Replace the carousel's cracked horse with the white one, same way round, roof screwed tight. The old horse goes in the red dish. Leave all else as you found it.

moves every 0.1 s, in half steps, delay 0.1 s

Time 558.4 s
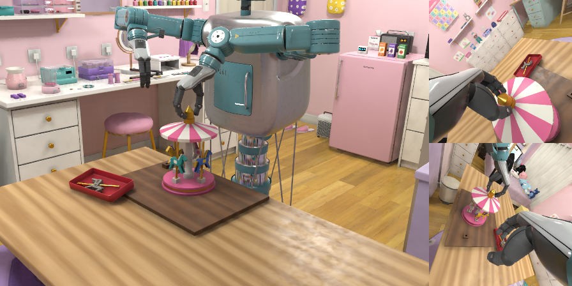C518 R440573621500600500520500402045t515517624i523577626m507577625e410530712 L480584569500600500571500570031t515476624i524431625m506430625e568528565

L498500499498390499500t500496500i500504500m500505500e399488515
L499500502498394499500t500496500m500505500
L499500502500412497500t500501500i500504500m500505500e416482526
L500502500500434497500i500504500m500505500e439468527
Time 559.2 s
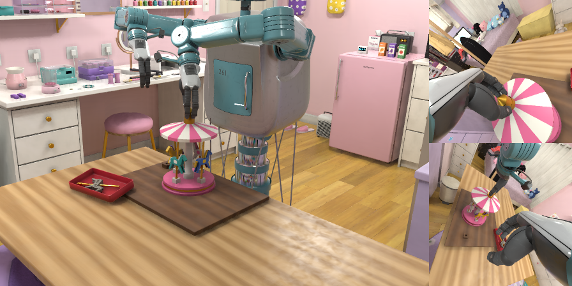C518 R440573621500600500520500402045t515517624i523577626m507577625e410530712 L480584569500600500470500596025t515476624i524438625m507436626e540522572

L499502502501518498500t501489498i499504498m500507498
L500502500501542498500t501486497i499506498m499508498
L502500501500572500500t501486497i499507498
L502500501502594501500t500490498i499505499m500505498
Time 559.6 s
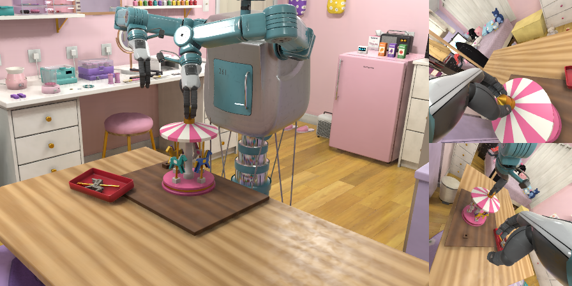C518 R440573621500600500520500402045t515517624i523577626m507577625e410530712 L480584569500600500484500599021t515473624i524438625m506438625e543521571

L500502500502606501500t500489497i499506498m500506498
L500502500500608500500t500487497i499507498
L502502501500608500500t500486496i499508497m500508497e594524487
L503502500502608501500
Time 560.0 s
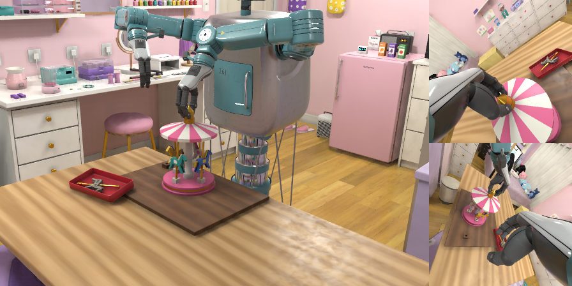C518 R440573621500600500520500402045t515517624i523577626m507577625e410530712 L480584569500600500552500585020t516473624i524438625m506438625e561524566

L503502500502602501500t499486496
L501502498502594501500e543514499
L501504498500588500500
L501502498500584500500
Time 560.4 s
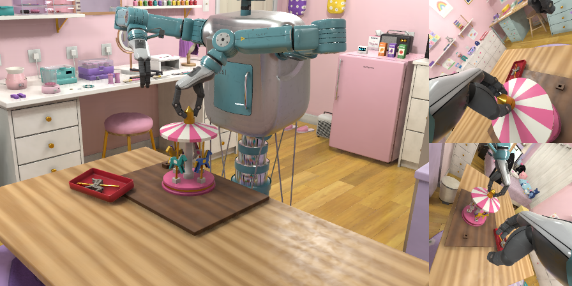C518 R440573621500600500520500402045t515517624i523577626m507577625e410530712 L480584569500600500596500529019t516472624i524438625m506438625e575528565

L503502497501584498500
L503504497501588498500
L503504497503594500500
L501504496503600500500
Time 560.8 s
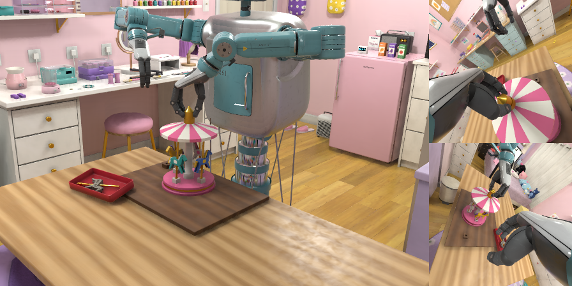C518 R440573621500600500520500402045t515517624i523577626m507577625e410530712 L480584569500600499595499469019t516472624i525438625m506438625e573532564

L501504496501606498500
L500504497500608500500
L500504497500610500500e391506519
L501504498501596498500
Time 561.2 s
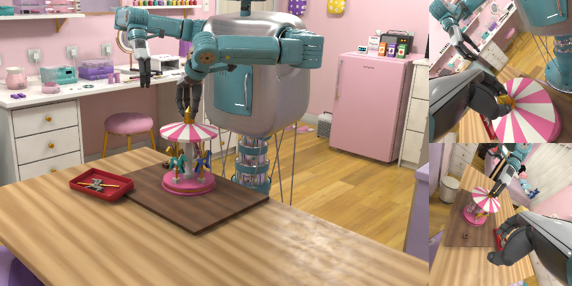C518 R440573621500600500520500402045t515517624i523577626m507577625e410530712 L480584569499600500549500413019t516472624i525438625m506438625e557538564

L501502498500574497500
L501502498500546497500t496487496i498508498
L501502498498522499500
hold
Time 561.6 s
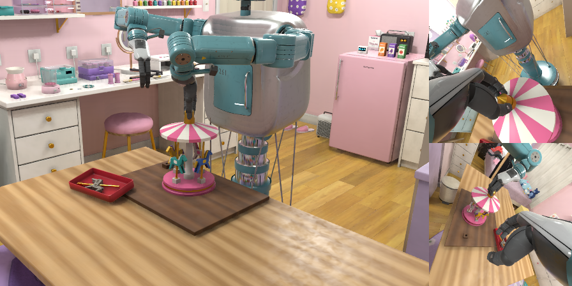C518 R440573621500600500520500402045t515517624i523577626m507577625e410530712 L480584569499600501497501400019t518472624i524438625m506438625e541538569

hold
L498502499
L498502499498506499500t494487497i499507498
L498502499500524500500
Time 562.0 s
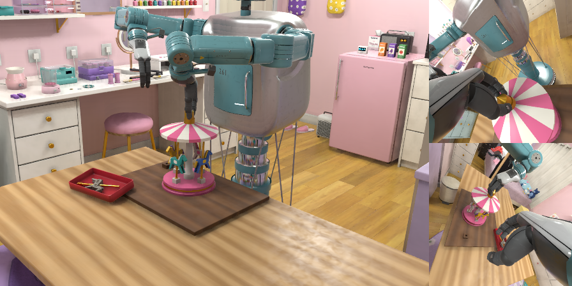C518 R440573621500600500520500402045t515517624i523577626m507577625e410530712 L480584569500600500494500400019t518472624i524438625m506438625e540538569

L498502499500544500500
L498502499500554500500t493487496
L498502499500552497500e453492526
L497502500500532497500
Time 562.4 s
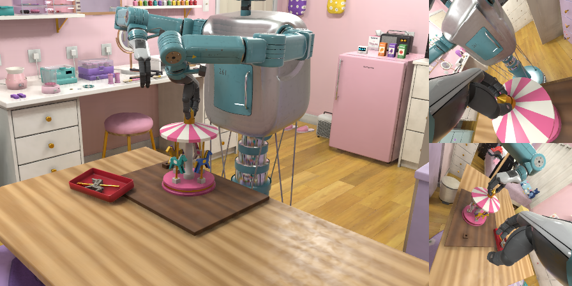C518 R440573621500600500520500402045t515517624i523577626m507577625e410530712 L480584569499600500469500405019t518471624i524438625m506438625e534538572

Lt491488496
L497502500500504500500
hold
L500500500500500500500
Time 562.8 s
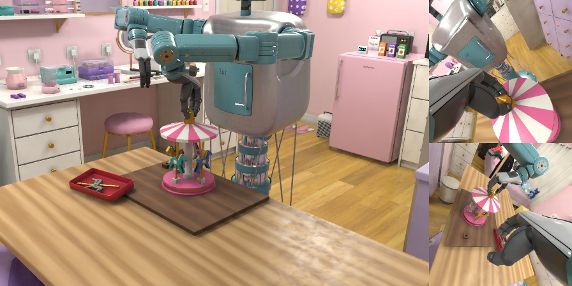C518 R440573621500600500520500402045t515517624i523577626m507577625e410530712 L480584569500600500457500410019t518471624i524438625m506438625e530537574

hold
hold
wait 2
L500500500500500500500
hold
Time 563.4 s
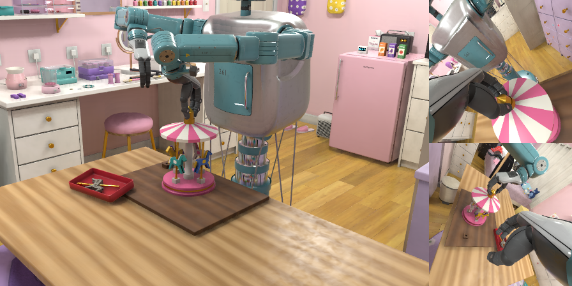C518 R440573621500600500520500402045t515517624i523577626m507577625e410530712 L480584569500600500457500410019t518472624i524438625m506438625e530537574

hold
hold
L497502500500504500500t494492498i499504499m500505498
Lt499498500i500501500m500501500
Lt500501500i500499500m500499500
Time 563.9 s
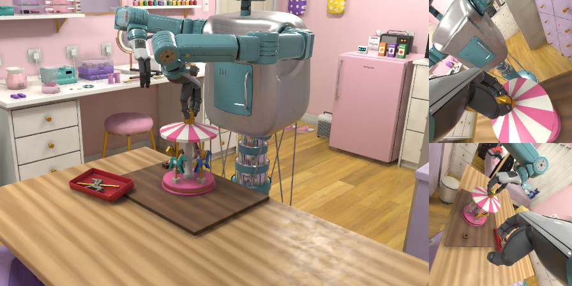C518 R440573621500600500520500402045t515517624i523577626m507577625e410530712 L481584569500600500457500410019t518472624i524438625m506438625e530537574

L497500500t499501500i500499500m500498500
L497492500t499502500i500498500m500498500
L500480500t499502500i500498500m500498500
L500462500t499507500i500492500m500492500e501464506
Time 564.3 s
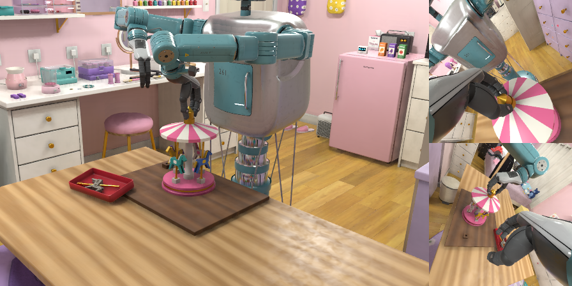C518 R440573621500600500520500402045t515517624i523577626m507577625e410530712 L480584569500600500456500410024t518474625i524436626m506436625e530537574

L503448500500498500500t498502500i500496500m500496500e499446507
L509446495500488500500t498506500i500493500m500493500e513452500
L519454487500476500500t498501500i500498500m500498500
L534468474500458500500t499504500i500495500m500494500
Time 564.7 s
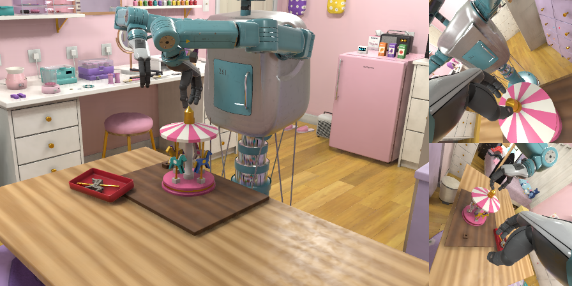C518 R440573621500600500520500402045t515517624i523577626m507577625e410530712 L481574569500600500459500409035t517479625i524429626m506430625e531529575

L547478469500444500500t499500500i500498500m500498500
L554486467500434500500t499504500i500495500m500495500
L555488465500432500500t500501500i500498500m500499500e605490473
L555488462502430501500t500505500i500496500m500495500
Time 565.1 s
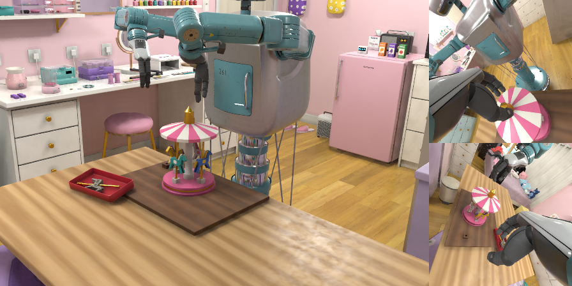C518 R440573621500600500520500402045t515517624i523577626m507577625e410530712 L489569563500600499495499400042t515482625i524425626m506425625e547527568

L555488462502430501500t500502500i500499500m500499500
L556490463502432501500t500505500i500496500m500495500
L553490464500432500500t500502500i500498500m500499500
L552488465500434500500t500504500i500495500m500496500e593500510
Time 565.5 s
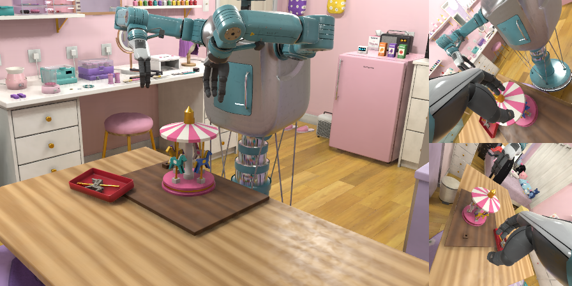C518 R440573621500600500520500402045t515517624i523577626m507577625e410530712 L501567555500600500544500410049t515485625i524421626m506421625e569526565

L548488470500440500500t500502500i500498500m500498500e581500512
L536492478500456500500t500503500i500497500m500497500e558500512
L523498485500472500500
L510498490500486500500
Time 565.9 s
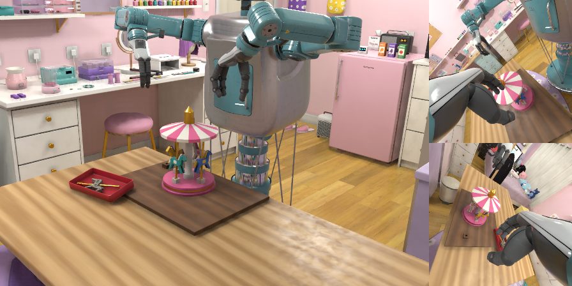C518 R440573621500600500520500402045t515517624i523577626m507577625e410530712 L510565549500600500577500436056t515489625i524418626m506418625e585526567

L505500497500494500500
hold
hold
hold
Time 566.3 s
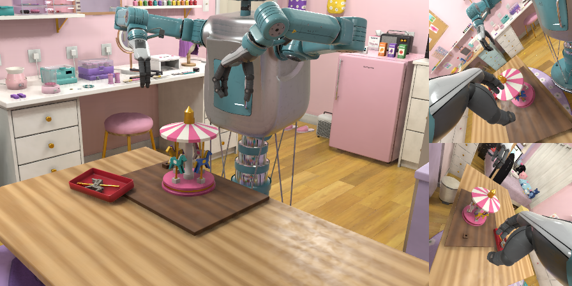C518 R440573621500600500520500402045t515517624i523577626m507577625e410530712 L512565547500600500581500441059t515490625i524416626m506417625e588527568

hold
hold
hold
hold
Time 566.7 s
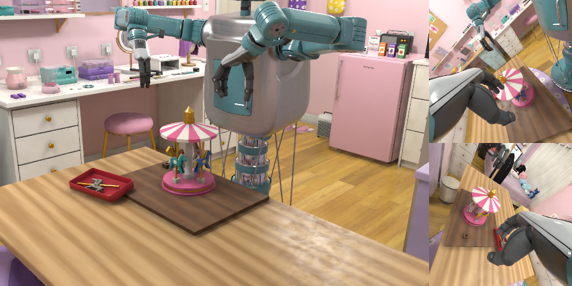C518 R440573621500600500520500402045t515517624i523577626m507577625e410530712 L512565547500600500581500441059t515490625i524416626m506417625e588527568

hold
hold
hold
hold
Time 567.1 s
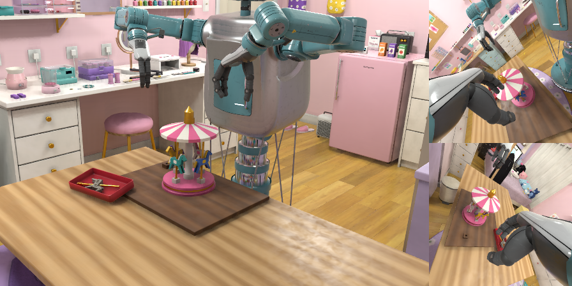C518 R440573621500600500520500402045t515517624i523577626m507577625e410530712 L512565547500600500581500441059t515490625i524416626m506417625e588527568

done
